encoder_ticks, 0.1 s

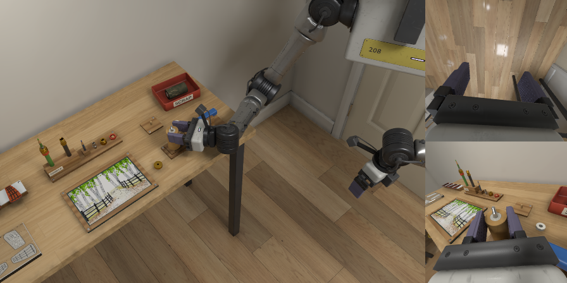R joints 7 24 6 98 -60 -82 -107, 455 -583 91, 13 -99 -7, -99 -13 0, 39. L joints 66 24 -77 110 69 -90 137, 445 14 104, 3 -16 -99, -82 56 -11, 94. Torso joints 393. Base. Camera 1200 -133 1108, -58 -25 -78, -37 93 -2
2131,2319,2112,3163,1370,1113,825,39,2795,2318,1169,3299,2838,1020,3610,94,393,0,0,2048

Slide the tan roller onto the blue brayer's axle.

2134,2323,2115,3178,1377,1108,808,54,2795,2318,1169,3299,2838,1020,3610,94,394,0,0,2048
